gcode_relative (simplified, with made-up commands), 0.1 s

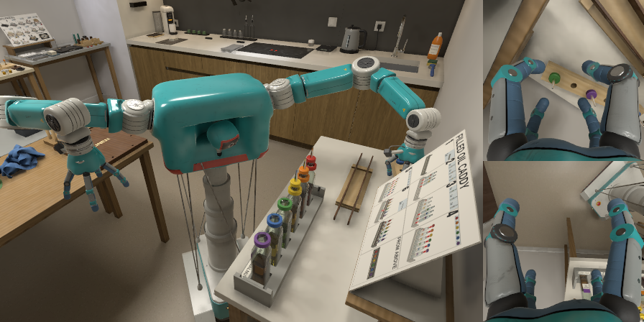R 331 -393 1140, 0 1 -100, 0 100 1, 126, tips 0 -73 123, 72 0 123, 0 72 123, -72 0 123. L 446 559 1018, 3 -1 -100, -80 -60 -2, 65, tips 0 39 123, 39 0 123, 0 -39 123, -39 0 123. Base. Camera 1010 -206 1627, -78 25 -57, 32 95 -2

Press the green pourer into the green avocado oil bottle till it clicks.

T2 G91 G1 X9.4 Y14.8 Z-14.5 A0.0 B0.1 C0.8 S64.9
